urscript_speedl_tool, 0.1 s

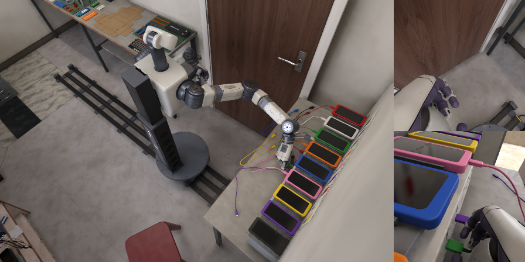R 375 1283 570, 33 88 -33, -69 -1 -72, 14, tips 17 27 106, 17 68 107, 6 44 74, -10 40 66, -21 39 60. L -95 1315 1268, -7 74 -67, -77 -46 -44, 14, tips 17 -26 106, 17 -67 108, 7 -43 74, -10 -40 66, -21 -39 60. Base. Camera 2104, -9 84 54, 99 10 0

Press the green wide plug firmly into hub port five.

speedl(in_tool([0.003, -0.004, 0.007, 0.00, 0.00, 0.00]), a=5) # right
rq_move(216) # right
set_thumb([0.000, 0.000, 0.000]) # right
set_index([0.000, 0.000, 0.000]) # right
set_middle([0.000, 0.000, 0.000]) # right
set_ring([0.000, 0.000, 0.000]) # right
set_little([0.000, 0.000, 0.000]) # right
speedl(in_tool([0.000, 0.000, 0.000, 0.00, 0.00, 0.00]), a=5) # left
rq_move(216) # left
set_thumb([0.000, 0.000, 0.000]) # left
set_index([0.000, 0.000, 0.000]) # left
set_middle([0.000, 0.000, 0.000]) # left
set_ring([0.000, 0.000, 0.000]) # left
set_little([0.000, 0.000, 0.000]) # left
set_base([0.000, 0.000, 0.00])
